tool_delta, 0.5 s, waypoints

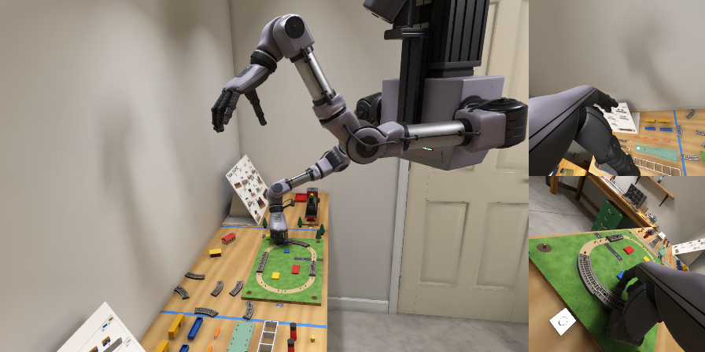R 45 733 1309, 0 100 0, 9 0 -100, 11, tips 15 27 108, 22 62 109, 5 45 64, -12 42 57, -28 39 53. L -63 121 810, 0 100 0, 91 0 41, 96, tips 15 12 123, 26 -105 124, 5 -106 125, -16 -106 122, -40 -102 103. Base. Camera 1606, -2 30 95, 100 5 0

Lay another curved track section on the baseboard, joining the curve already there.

R500500504500500500503t500498500i500502500m500499501r500500500l500499501 L500500500 B500500500
